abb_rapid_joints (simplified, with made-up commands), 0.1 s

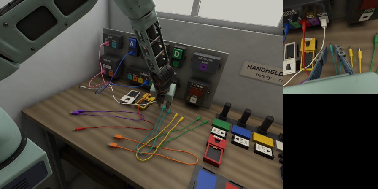R joints 25 49 5 100 87 15 -116, 658 -148 839, 56 11 -82, 20 -98 0, 29. Torso joints 364. Base. Camera -10 -394 1307, 75 42 -52, 53 -84 8
MoveAbsJ [24.6,49.0,4.7,100.1,86.6,15.2,-116.2], v10, fine, tool0;
g_MoveTo 29.3;
Set_torso [364.4];
Set_base [0.0,0.0,0.0];

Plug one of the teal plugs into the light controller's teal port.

MoveAbsJ [25.0,49.7,5.3,100.0,88.1,14.8,-118.0], v30, fine, tool0;
